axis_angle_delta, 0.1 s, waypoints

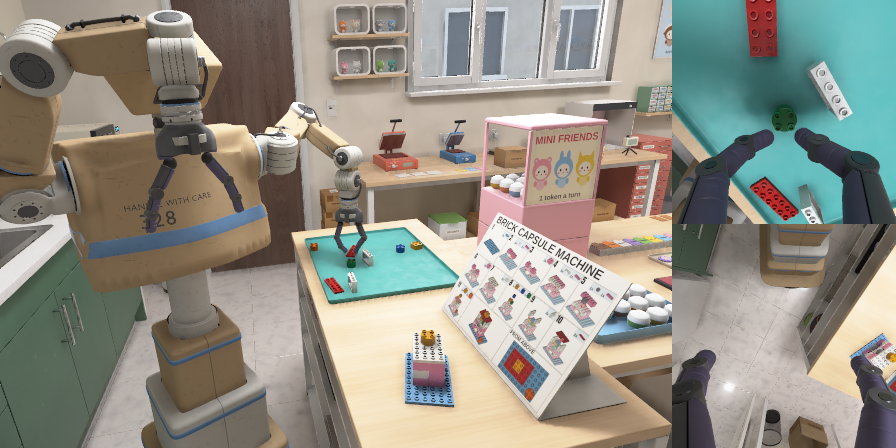R 342 -55 418, 0 0 -100, 0 100 0, 126, tips 0 -74 146, 0 74 147. L -35 555 69, 0 0 -100, 78 63 0, 19, tips 0 18 146, 0 -17 146. Base. Camera 1036 -278 629, -76 56 -33, 60 80 -4

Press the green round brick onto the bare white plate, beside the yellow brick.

right position: 0.0 0.0 0.0; rotation: 0.71 -0.71 -0.03 0.1
left position: 0.0 0.0 -1.8; rotation: -0.31 -0.14 0.94 0.6; gripper: 2.0; index: 0.0 0.0 0.0
base: 0.1 0.0 0.0
